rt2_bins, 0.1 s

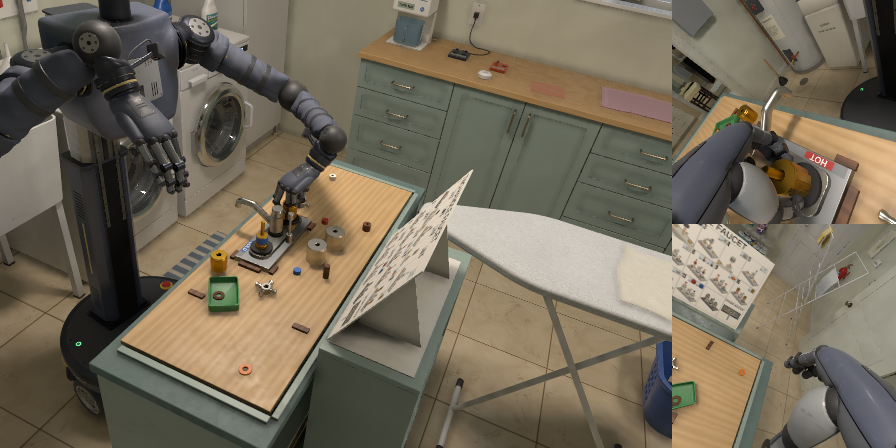R 528 -305 1259, 0 0 -100, 100 0 0, 96, tips 15 -12 123, 21 106 124, 4 106 125, -13 107 122, -28 104 102. L 495 158 934, 0 -1 -100, 40 92 -1, 37, tips 15 -19 124, 24 -71 126, 6 -72 126, -10 -40 66, -21 -39 60. Base. Camera 1193 -857 1774, -39 72 -58, 83 55 12

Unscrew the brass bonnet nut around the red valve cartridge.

0 128 128 128 128 128 128 0 128 128 128 128 128 128 128 128 128 128 128 128 128 128 128 128 128 128 128 128 128 201 129 121 126 127 131 127 128 131 127 128 128 127 128 128 126 128 128 128
